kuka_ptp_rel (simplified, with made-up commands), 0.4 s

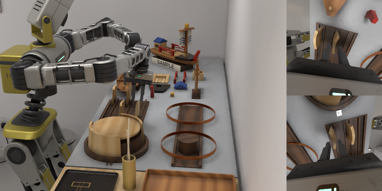R joints 95 0 -92 76 -79 91 -15, 417 70 122, -10 -1 -100, -100 -2 10, 25. L joints 100 66 -96 122 99 -93 148, 344 258 121, -10 0 -100, 99 2 -10, 25. Torso joints 432. Base. Camera 705 -1605 811, -14 92 -37, 99 15 -1

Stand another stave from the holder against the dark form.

R: PTP_REL {A1 -1.81, A2 0.17, A3 -1.34, A4 0.67, A5 -1.45, A6 -1.82, A7 0.28}
L: PTP_REL {A1 -2.34, A2 0.09, A3 -1.06, A4 0.61, A5 -2.54, A6 2.23, A7 -0.10}
